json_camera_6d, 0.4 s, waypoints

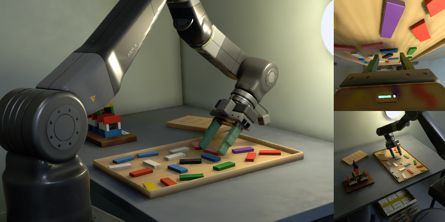R 111 86 1316, -55 80 -25, 57 14 -81, 60. Camera 1194, -5 -98 -20
{"arm": {"position": [0.111, 0.086, 1.316], "rotation": [0.610, 0.585, 0.534, 0.573, 0.139, -0.808], "gripper": 0.060}}

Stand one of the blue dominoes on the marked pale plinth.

{"arm": {"position": [0.112, 0.098, 1.318], "rotation": [0.615, 0.575, 0.540, 0.580, 0.133, -0.803], "gripper": 0.060}}
